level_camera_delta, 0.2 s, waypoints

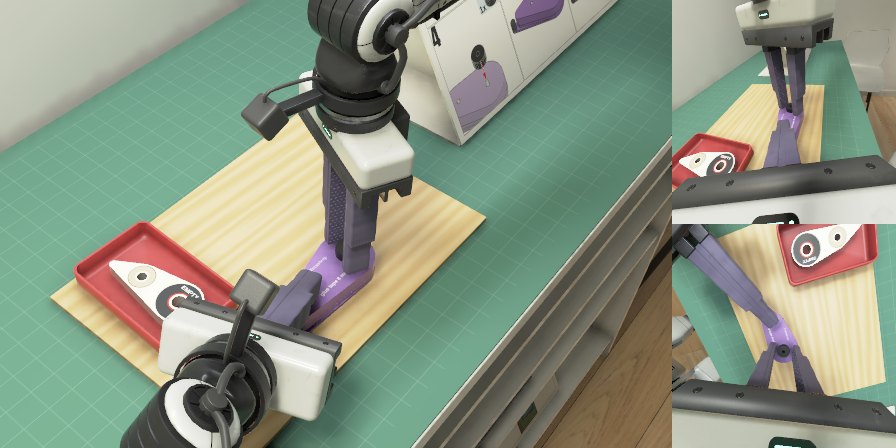R 26 612 541, 0 100 0, -42 0 91, 31. L -11 611 487, 29 45 84, 94 1 -33, 0. Base. Camera 652, 2 73 68, 100 -3 0

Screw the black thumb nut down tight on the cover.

R499501501500500500469 L501516498496500500501 B500500500
